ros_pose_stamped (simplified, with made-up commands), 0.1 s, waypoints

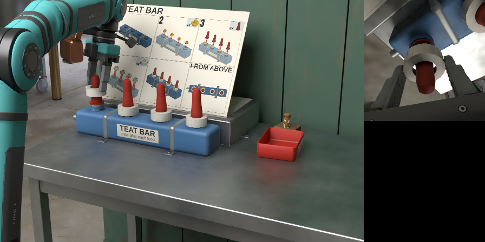R 690 242 141, -24 6 -97, -28 -96 1, 55. Camera -518 -839 583, 79 52 -32, 55 -84 -1
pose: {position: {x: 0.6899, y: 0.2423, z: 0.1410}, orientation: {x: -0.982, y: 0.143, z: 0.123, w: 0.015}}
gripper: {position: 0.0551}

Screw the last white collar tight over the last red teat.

pose: {position: {x: 0.6900, y: 0.2426, z: 0.1131}, orientation: {x: -0.982, y: 0.143, z: 0.122, w: 0.015}}
gripper: {position: 0.0481}
